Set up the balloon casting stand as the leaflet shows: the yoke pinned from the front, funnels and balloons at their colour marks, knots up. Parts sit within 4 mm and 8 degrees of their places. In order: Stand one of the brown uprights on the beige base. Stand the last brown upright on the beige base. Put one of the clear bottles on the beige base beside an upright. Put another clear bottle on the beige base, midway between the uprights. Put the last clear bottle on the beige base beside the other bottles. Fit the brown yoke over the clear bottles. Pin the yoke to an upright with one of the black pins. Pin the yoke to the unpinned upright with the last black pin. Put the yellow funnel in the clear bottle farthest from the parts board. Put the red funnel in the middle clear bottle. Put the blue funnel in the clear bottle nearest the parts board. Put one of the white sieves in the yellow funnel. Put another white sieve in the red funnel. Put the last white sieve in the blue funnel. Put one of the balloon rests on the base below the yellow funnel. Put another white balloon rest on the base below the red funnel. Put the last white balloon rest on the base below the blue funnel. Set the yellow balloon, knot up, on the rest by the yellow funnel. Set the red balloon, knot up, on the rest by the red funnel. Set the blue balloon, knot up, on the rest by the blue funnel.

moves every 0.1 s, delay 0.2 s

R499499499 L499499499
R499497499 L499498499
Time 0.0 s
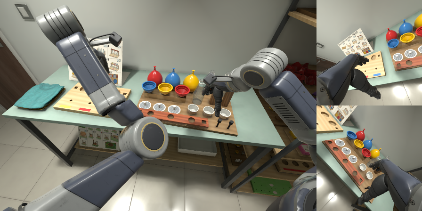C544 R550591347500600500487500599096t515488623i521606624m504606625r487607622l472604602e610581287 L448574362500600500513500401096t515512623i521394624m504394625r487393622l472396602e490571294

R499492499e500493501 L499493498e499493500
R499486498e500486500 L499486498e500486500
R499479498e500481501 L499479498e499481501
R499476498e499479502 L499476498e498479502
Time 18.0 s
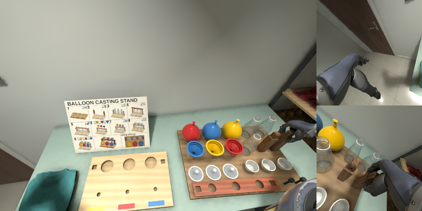C544 R661648347500600500492500600026t515526624i524567625m506566625r490540562l479539556e614595265 L326575240500600500587500451096t515512623i521394624m504394625r487393622l472396602e385556279

R503449504t503533487r500500497l500500498
R503447509501500500500
R502447513501500499500
R496452516501500499500r499501498l500501499
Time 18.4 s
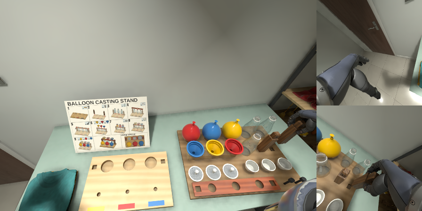C544 R662628349501600500492500600026t515525624i523566625m505566625r491540559l479540553e618586266 L326575240500600500587500451096t515512623i521394624m504394625r487393622l472396602e385556280

R485460518502500499500e503483509
R472469516502500498500e502494498
R458479511503500498500r500502499l500501499e501508489
R450488506504500498500e499517484
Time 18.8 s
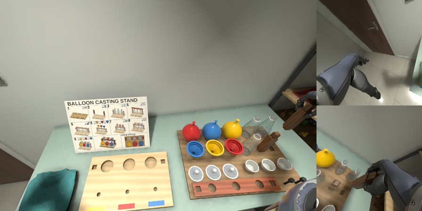C544 R658609357503600503492497600026t515525624i523566625m505566625r490541557l479541552e620579269 L326575240500600500587500451096t515512623i521394624m504394625r487393622l472396602e385556279

R447494502504500498500e497520484
R446497499504500498500e496520485
R445499497504500498500e495519487
R445499496505499499500e494518490
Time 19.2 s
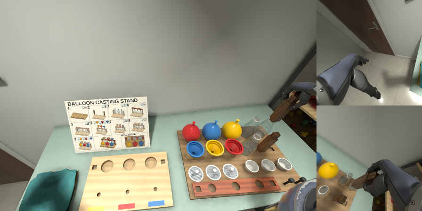C544 R637605360507599508493492599026t515525624i523566625m505566625r490542556l478542551e619587262 L326575240500600500587500451096t515512623i521394624m504394625r487393622l472396602e385556280

R446500495505499500500e493518492
R446501494505500500500e493517495
R446502494505500500500e492516497
R447502493504499500500e491516500
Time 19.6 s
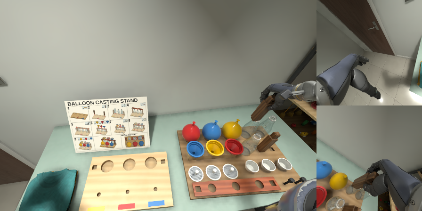C544 R613605359509598515492485599026t515525624i523566625m505566625r490542556l478542551e616595257 L326575240500600500587500451096t515512623i521394624m504394625r487393622l472396602e385556280

R447503493504499501500e490515503
R447504493504499502500e490515505
R447504493504499502500e490514508
R448504492503499503500e489513512
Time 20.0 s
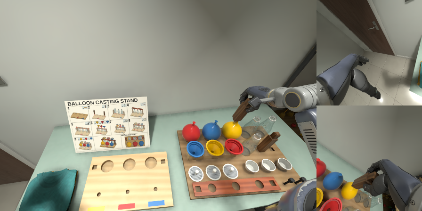C544 R589606357508597522492479597026t515525624i523566625m505566625r490542556l478542551e612602258 L326575240500600500587500451096t515512623i521394624m504394625r487393622l472396602e385556280

R448504492502499503500e488512515
R448505492502499503500e487511518
R448505492501499504500e486510521
R448506492500500504500e486509524
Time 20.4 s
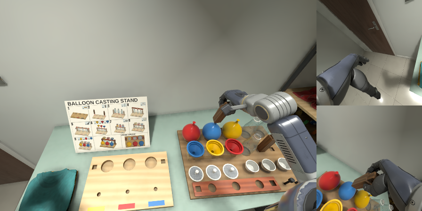C544 R566608354504596527491474596026t515525624i523566625m505566625r490542556l478542551e606608264 L326575240500600500587500451096t515512623i521394624m504394625r487393622l472396602e385556280

R449506492500500504500e483506527
R449507492499499504500e481506529
R449509492498499504500e478504531
R449510492497499503500e475503532
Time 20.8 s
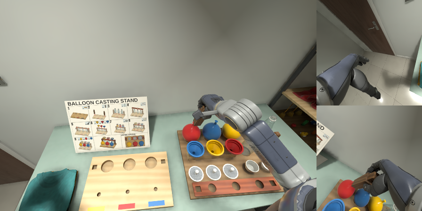C544 R542611351498596527493473596026t515525624i523566625m505566625r490542556l478542551e599611276 L326575240500600500587500451096t515512623i521394624m504394625r487393622l472396602e385556280

R450511491496499503500e472502532
R450512490495500503500e469501531
R450513489495500502500e467500529
R451513488495499501500e464499527
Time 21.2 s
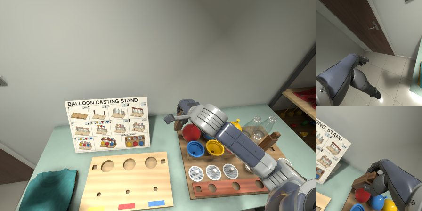C544 R519616348493597522493478597026t515525624i523566625m505566625r490542556l478542551e587612290 L326575240500600500587500451096t515512623i521394624m504394625r487393622l472396602e385556279

R451513487495499500500t502533487m500484493e462499525
R451513487496500500500e460497523
R451512487496500500500e458495520
R451512486495499499500e456494517
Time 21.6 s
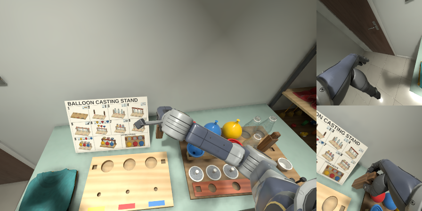C544 R497622343493599514492485599026t515525624i524566625m506566625r490542556l478542551e570611301 L326575240500600500587500451096t515512623i521394624m504394625r487393622l472396602e385556279

R451511486495499499500e454492515
R450511486496500499500e452491511
R450510486496500498500e451490507
R451510486497500498500e452489503
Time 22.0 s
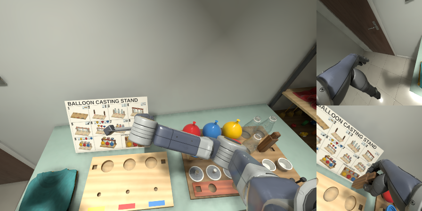C544 R475628337494600507492493599026t514525624i524566625m506566625r490542556l478542551e550608307 L326575240500600500587500451096t515512623i521394624m504394625r487393622l472396602e385556279

R451510486498500498500e452488499
R450510486498499499500e452487495
R450510485498499499500e453486492
R451511486e453486488
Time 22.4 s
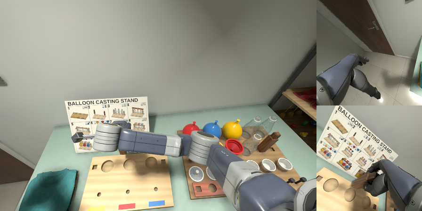C544 R453633331499600502492498600026t514525624i524566625m506566625r490542556l478542551e529603307 L326575240500600500587500451096t515512623i521394624m504394625r487393622l472396602e386556279

R452511486500500500500e454485484
R456509487500500500500
R464508489
R473507492
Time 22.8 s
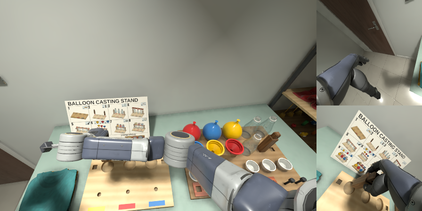C544 R431638325501600500492500600026t514525624i524566625m506566625r490542556l478542551e509596301 L326575240500600500587500451096t515512623i521394624m504394625r487393622l472396602e386556280

R482506495
R491506497
R498507498
R501506499
